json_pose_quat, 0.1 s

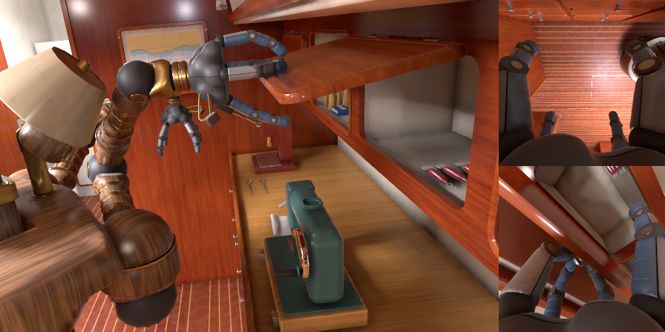R 403 -368 1536, 70 -71 2, 71 70 0, 8, tips 0 -14 175, 115 0 177, 0 14 176, -25 0 180. L 781 467 1147, 0 0 -100, 0 -100 0, 195, tips 0 110 179, 110 0 179, 0 -110 179, -110 0 179. Camera -249 -853 1618, 70 63 -34, 65 -76 -8
{"right": {"position": [0.403, -0.368, 1.536], "rotation": [0.660, 0.269, 0.645, -0.275], "gripper": 0.008, "thumb": [0.000, -0.014, 0.175], "index": [0.115, 0.000, 0.177], "middle": [0.000, 0.014, 0.176], "ring": [-0.025, 0.000, 0.180]}, "left": {"position": [0.781, 0.467, 1.147], "rotation": [0.001, 1.000, 0.000, -0.002], "gripper": 0.195, "thumb": [0.000, 0.110, 0.179], "index": [0.110, 0.000, 0.179], "middle": [0.000, -0.110, 0.179], "ring": [-0.110, 0.000, 0.179]}}

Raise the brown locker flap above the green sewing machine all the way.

{"right": {"position": [0.397, -0.362, 1.561], "rotation": [0.668, 0.266, 0.637, -0.278], "gripper": 0.001, "thumb": [0.000, 0.007, 0.160], "middle": [0.001, -0.017, 0.151]}, "left": {"position": [0.780, 0.468, 1.148], "rotation": [0.001, 1.000, 0.000, -0.001]}}
